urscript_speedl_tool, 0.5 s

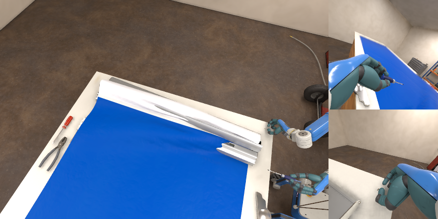R 665 1148 582, -55 82 17, 29 0 96, 5, tips 18 33 106, 18 61 108, 6 43 74. L 583 918 225, -86 34 39, 41 0 91, 7, tips 15 -36 124, 23 -58 124, 6 -57 125. Base. Camera 1161, 3 85 52, 100 -4 0

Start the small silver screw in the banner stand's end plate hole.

speedl(in_tool([0.002, 0.009, -0.001, 0.38, 0.00, -0.52]), a=5) # right
rq_move(241) # right
set_thumb([0.000, 0.000, 0.000]) # right
set_index([0.000, 0.000, 0.000]) # right
set_middle([0.000, 0.000, 0.000]) # right
speedl(in_tool([0.000, 0.001, 0.000, 0.00, 0.00, 0.00]), a=5) # left
rq_move(255) # left
set_thumb([0.000, 0.000, 0.000]) # left
set_index([0.000, 0.000, 0.000]) # left
set_middle([0.000, 0.000, 0.000]) # left
set_base([0.000, 0.000, 0.000])
